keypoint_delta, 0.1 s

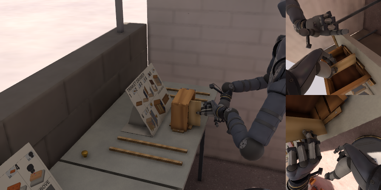R 411 882 1449, -7 5 -100, -43 90 8, 54, tips 15 0 125, 15 94 125, 6 44 74, -10 40 66, -21 39 60. L 289 847 1471, -89 27 37, -40 -6 -91, 3, tips 16 -37 124, 24 -56 125, 5 -55 125, -10 -43 56, -21 -39 53. Base. Camera 946, -1 45 89, 100 3 0

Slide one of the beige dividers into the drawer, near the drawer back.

R500500500502496500498504500t500500499i500499500m500500499r500500500l500500500 L493501502501498507497498499t501483493i498507497m501509496r500501499l501500500 B500500500
